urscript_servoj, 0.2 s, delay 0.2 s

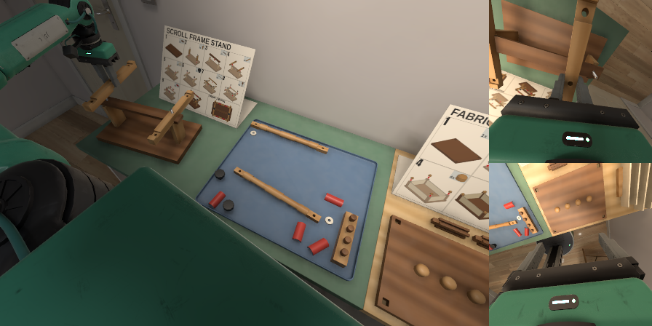R joints 116 65 -93 118 -70 102 -125, 462 -318 388, 0 0 -100, 0 -100 0, 110. L joints 107 98 -102 79 -93 94 4, 377 793 227, 0 0 -100, -41 91 0, 23. Torso joints 668. Base. Head 37 53. Camera 113 46 651, 48 36 -80, 60 -80 0
servoj([2.0301, 1.1357, -1.6307, 2.0662, -1.2264, 1.7888, -2.1789]) # right
rq_move(0) # right
servoj([1.8635, 1.7175, -1.7813, 1.3706, -1.6264, 1.6390, 0.0736]) # left
rq_move(201) # left
set_torso([0.668])
set_base([0.000, 0.000, 0.0000])
set_head([0.6389, 0.9215])

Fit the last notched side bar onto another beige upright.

servoj([2.0298, 1.1367, -1.6309, 2.0660, -1.2270, 1.7891, -2.1800]) # right
servoj([1.8103, 1.7189, -1.8055, 1.2520, -1.6093, 1.5594, -0.1559]) # left
rq_move(254) # left
set_base([0.000, 0.000, -0.0002])
set_head([0.6363, 0.9209])
